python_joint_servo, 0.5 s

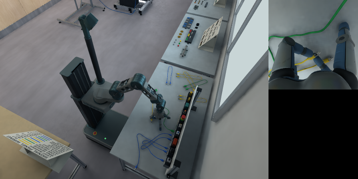R joints -15 10 38 106 0 35 153, 606 79 6, 1 0 -100, -84 -54 -1, 9, tips 0 -13 127, 107 0 152, 0 14 127, -109 0 150. Torso joints 580. Base. Camera 706 -614 1385, -26 53 -81, 90 43 -1
arm.servo_j([-0.270, 0.180, 0.660, 1.852, 0.000, 0.619, 2.665])
arm.gripper.move(0.009)
arm.move_thumb(0.000, -0.013, 0.127)
arm.move_index(0.107, 0.000, 0.152)
arm.move_middle(0.000, 0.014, 0.127)
arm.move_ring(-0.109, 0.000, 0.150)
torso.move(0.580)
base.move(0.000, 0.000, 0.000)

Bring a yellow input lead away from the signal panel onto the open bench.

arm.servo_j([-0.268, 0.180, 0.697, 1.840, 0.001, 0.609, 2.670])
arm.gripper.move(0.000)
arm.move_thumb(0.000, -0.011, 0.125)
arm.move_index(0.109, 0.000, 0.150)
arm.move_middle(0.000, 0.011, 0.125)
arm.move_ring(-0.108, 0.000, 0.151)
torso.move(0.578)
